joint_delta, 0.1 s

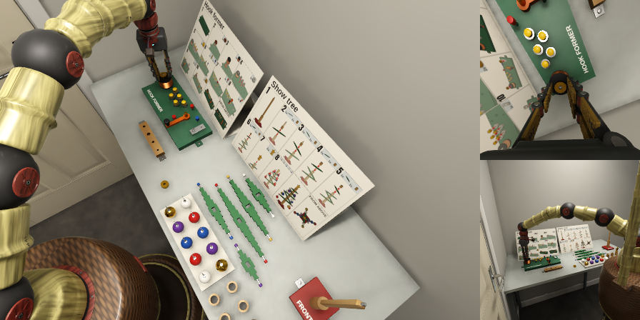R joints -38 58 12 44 0 65 -18, 676 499 87, 0 0 -100, -82 57 0, 33. Torso joints 244. Base. Camera 350 -272 877, 32 33 -89, 73 -69 1

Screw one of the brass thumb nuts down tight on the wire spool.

R500501499500500502200500 B500500500
